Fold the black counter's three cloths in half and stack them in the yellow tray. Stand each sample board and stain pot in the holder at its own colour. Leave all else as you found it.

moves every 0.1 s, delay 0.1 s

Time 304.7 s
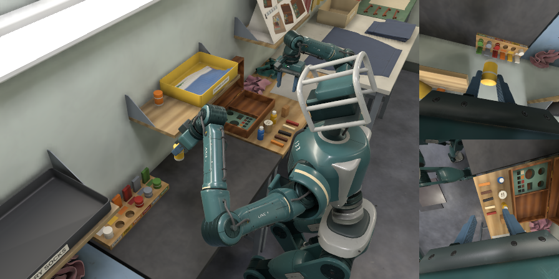C540 R582724596500600500415500552058e644704619 L476708477451582530449500414032e510706402

L489537478
L488535480
L486534482
L484534484
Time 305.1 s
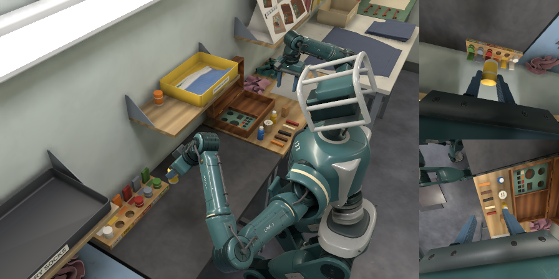C540 R582724596500600500415500552058e644704619 L471724468451582530449500414032e517717391

L481535487500501500500
L479535489
L477535490
L475534492
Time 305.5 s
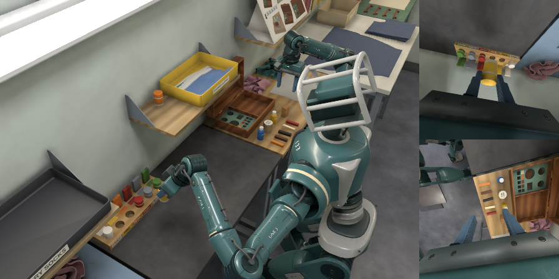C540 R582724596500600500415500552058e644704619 L463740462451582530448500415032e523724386

L474533494
L474532495
L474530497
L473528498
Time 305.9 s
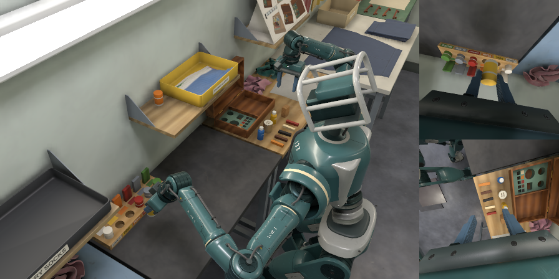C540 R582724596500600500415500552058e644704619 L451754460451582530448500415032e524725385

L471525500
L470522502
Re499500500 L467520505e481494517
L464518508
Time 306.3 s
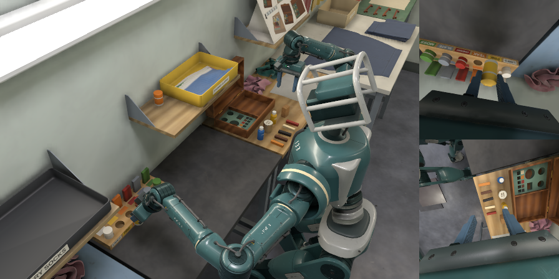C540 R582724596500600500415500552058e644704619 L438765460451582530448500415032e519725389

L463516511500500500500
L468519514
L475515513
L484510510
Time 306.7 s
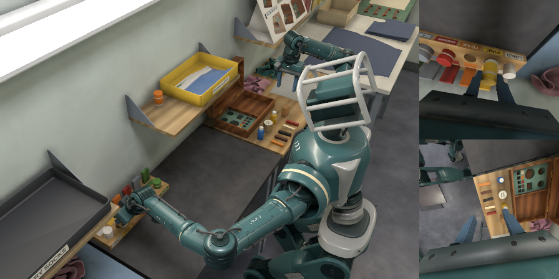C540 R582724596500600500415500552058e644704619 L424773464451582530448500415032e509723399

L492504506
hold
hold
hold
L500501501
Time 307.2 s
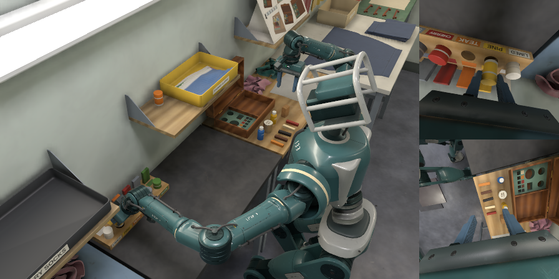C540 R582724596500600500415500552058e644704619 L420775466451582530448500415032e506724403

L501503501
L501505501500499500500
L500505500
L500505500
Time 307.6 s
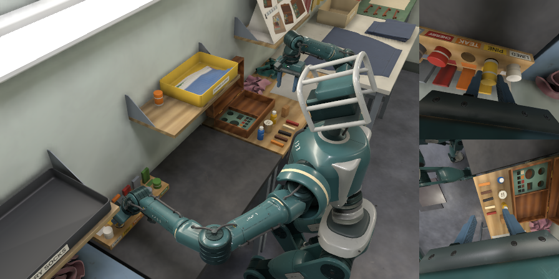C540 R582724596500600500415500552058e644704619 L421777467451582529449500414032e506724403

L500505500
L500506500
L500506500
L500505500
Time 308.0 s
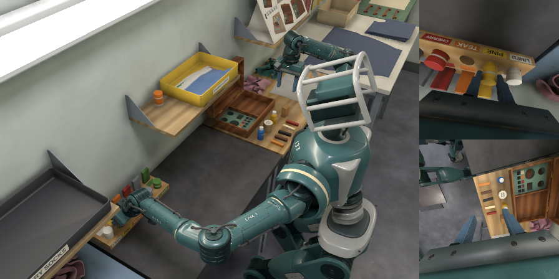C540 R582724596500600500415500552058e644704619 L421779467451582529449500414032e506725403

L500505500
L500505500
L500505500
L500505500
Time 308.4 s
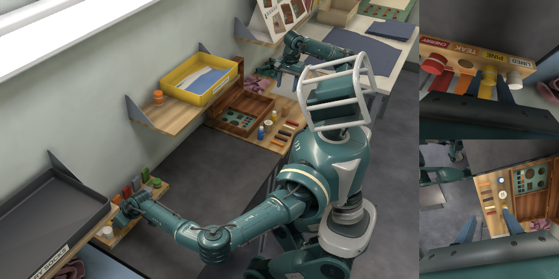C540 R582724596500600500415500552058e644704619 L421781467451582529449500414032e506725403

L500505500
L500500500
hold
hold
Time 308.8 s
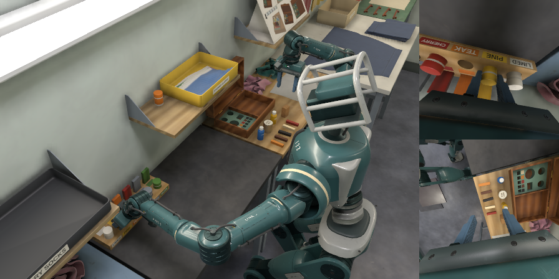C540 R582724596500600500415500552058e644704619 L421782467451582529449500414032e506726403

hold
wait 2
L500500500500500500510
L500500500500500500509
hold
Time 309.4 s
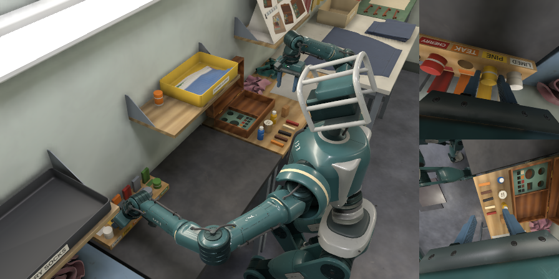C540 R582724596500600500415500552058e644704619 L421782467451582529449500414042e506726403

hold
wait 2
L505492497
L510483494
L516475491
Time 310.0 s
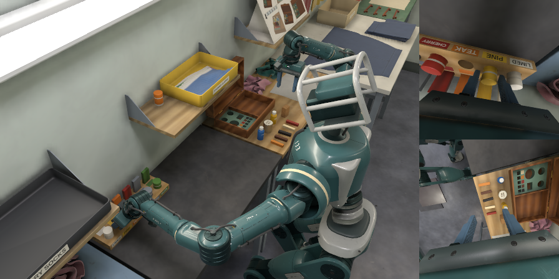C540 R582724596500600500415500552058e644704619 L421781466451582529449500414041e506725403

L521471490500501500503
L527471492
L531473496500501499500
L534474501500502499500
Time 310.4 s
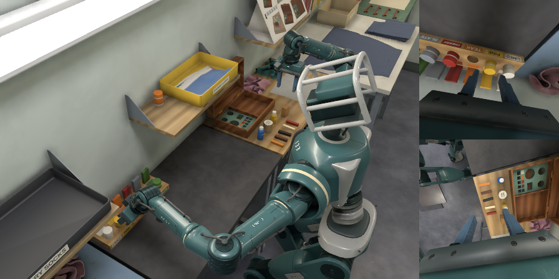C540 R582724596500600500415500552058e644704619 L431769462451582530448500414044e513724395

L535475504
L534475506499502500500
L532474507
L530473508500502500500
